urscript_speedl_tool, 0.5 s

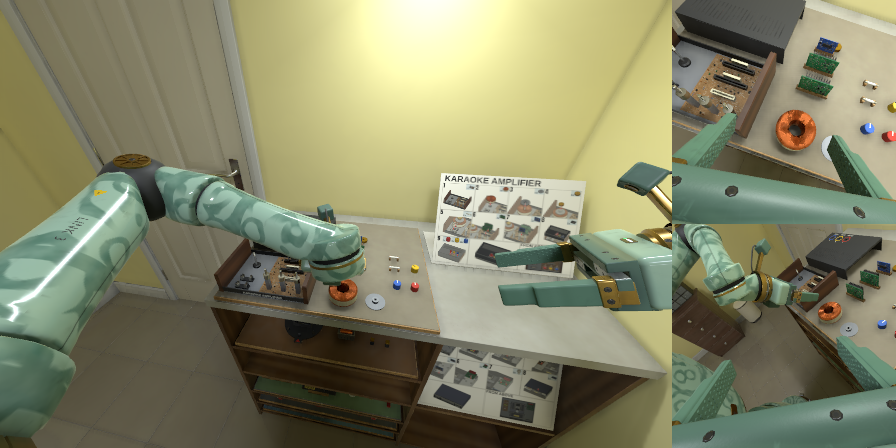R 223 216 215, -79 50 35, 53 29 80, 110. L -9 363 389, -4 75 66, 100 6 -2, 100. Base. Head 22 33. Camera 1386, 0 54 84, 100 0 0

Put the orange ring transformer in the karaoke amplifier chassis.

speedl(in_tool([0.000, 0.000, 0.000, 0.00, 0.00, 0.00]), a=5) # right
rq_move(0) # right
speedl(in_tool([-0.049, 0.067, 0.070, 0.12, -0.04, -0.28]), a=5) # left
rq_move(23) # left
set_base([0.000, 0.000, 0.000])
set_head([0.00, 0.00])
